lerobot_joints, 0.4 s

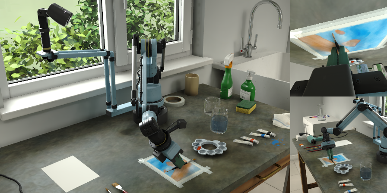R joints 39 50 135 29 110 58, 365 -173 20, 2 58 -82, -100 4 0, 6. Camera 1047 -846 637, -73 57 -36, 62 78 -2
{"j1.pos": 39.4, "j2.pos": 49.7, "j3.pos": 135.1, "j4.pos": 29.2, "j5.pos": 110.4, "j6.pos": 58.3, "grip.pos": 7}

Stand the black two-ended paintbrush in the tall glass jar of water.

{"j1.pos": 39.1, "j2.pos": 47.9, "j3.pos": 134.0, "j4.pos": 28.7, "j5.pos": 109.9, "j6.pos": 58.3, "grip.pos": 0}
